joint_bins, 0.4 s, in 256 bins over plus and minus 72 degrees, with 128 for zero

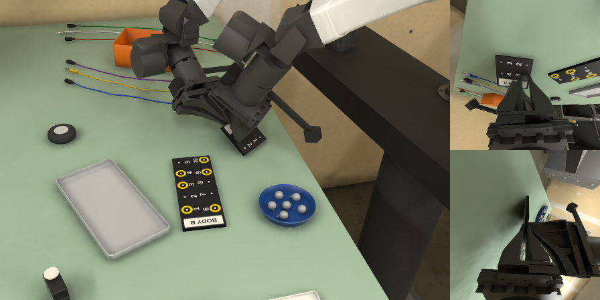R joints 12 53 73 50 31 -6, 451 -69 35, -15 85 -51, -26 47 85, 5. L joints 36 40 81 30 77 -9, 454 -28 37, 25 -47 -85, 77 63 -12, 13. Camera 777 644 563, -32 -73 -60, -93 38 3

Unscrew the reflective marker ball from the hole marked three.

128 128 128 128 128 128 0 121 129 130 127 124 207 38
